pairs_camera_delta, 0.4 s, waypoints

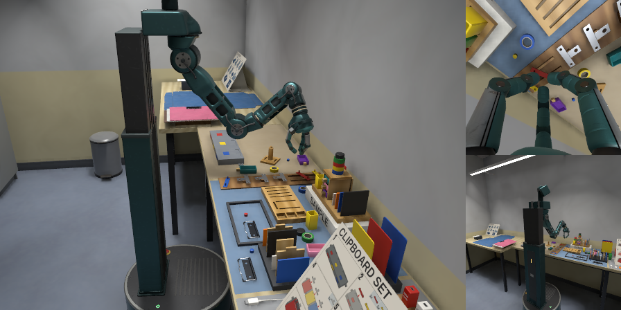R 271 -21 1545, 1 88 47, -48 -41 78, 14, tips 0 -16 153, 14 8 153, -13 8 153. Base. Camera 1569, 1 -92 -40

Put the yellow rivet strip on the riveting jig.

position x=+77 y=+26 z=+120 rotation rx=-4.0 ry=-25.5 rz=-11.0 grip=+1 thumb thumb_x=+0 thumb_y=+0 thumb_z=+0 index index_x=+1 index_y=+0 index_z=+0 middle middle_x=+0 middle_y=+0 middle_z=+0 | base forward=+0 left=+0 turn_left=+0.0
